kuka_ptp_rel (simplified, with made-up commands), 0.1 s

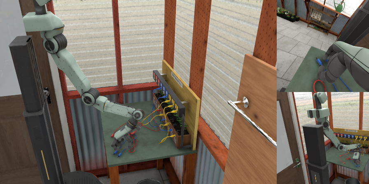R joints 28 25 57 -25 -111 160, 421 -314 34, -2 -24 -97, -99 11 -1, 16, tips 22 32 129, 23 81 131, 8 52 89, -13 48 80. Torso joints 832. Base. Camera 287 -1622 1121, 17 88 -45, 98 -20 -2

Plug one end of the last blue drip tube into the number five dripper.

PTP_REL {A1 0.12, A2 0.00, A3 -0.14, A4 -0.03, A5 0.16, A6 -0.06}
GRIP(15.9)
